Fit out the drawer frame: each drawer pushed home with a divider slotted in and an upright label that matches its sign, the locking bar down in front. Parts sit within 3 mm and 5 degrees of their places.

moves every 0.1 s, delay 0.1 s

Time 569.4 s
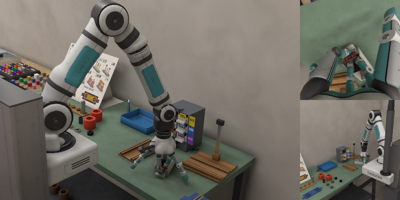C522 R520696571501600500531500595004t500490646i605466636m505509648r495508647l395466636e470547549

R495472518499509501500i496501503l506502504
R492469527498512501500l505501503
R491467532498514502500r513479482l506502504
R491466533498515502500
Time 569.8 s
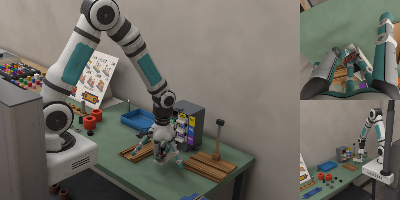C522 R517683581499600497545503589004t500490646i600467640m505509648r495509647l402468641e460542549

R492466533498516502500r512479483l504501502
R491467533498516502500
R491469531498515502500
R492472527499513502500l502501501
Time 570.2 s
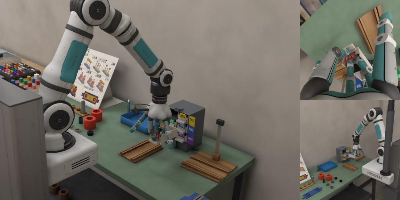C522 R513670594496600495563507577004t500490646i600467640m505509648r495509647l407470644e455540551

R494478520499510501500
R497486511500506501500
R499493505500503501500
R500496502
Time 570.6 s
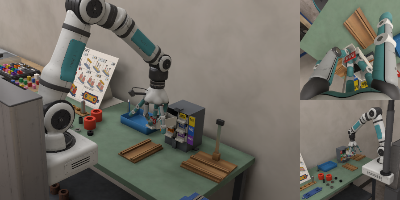C522 R510661603493600493574510567004t500490646i600467640m505509648r495509647l408470644e452540552

Rm488479483l502500500
R499499499
hold
hold
hold
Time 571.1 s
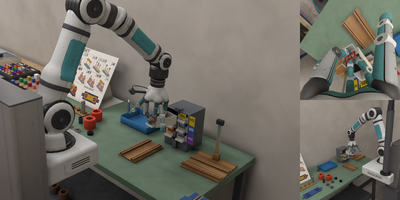C522 R510660604493599493575510566004t500490646i600467640m505509648r495509647l411471645e452540552

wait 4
R500499498
hold
hold
R500499499
R500499500
R499499503
R497499508
R496500513500500499500
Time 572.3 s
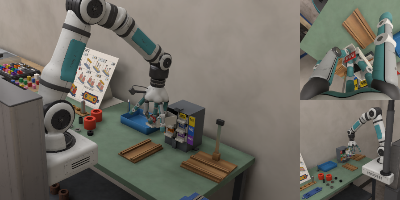C522 R510660604493599493575510566004t500490646i600467640m505509648r495509647l411471645e452540552

R496500515
R500499513
R503499509
R505499506
